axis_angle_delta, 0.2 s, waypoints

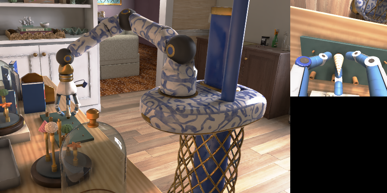R 405 -348 44, 0 0 -100, 34 94 0, 35, tips 0 -26 147, 22 13 147, -22 13 147. Base. Camera 731 856 547, -49 -81 -33, -86 51 4

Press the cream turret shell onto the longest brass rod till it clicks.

position: 0.0 0.0 -0.3; rotation: -0.70 -0.71 -0.02 0.1; gripper: 2.4; thumb: 0.0 0.6 0.0; index: -0.4 -0.2 0.0; middle: 0.6 -0.3 0.0
base: -0.1 0.0 0.0
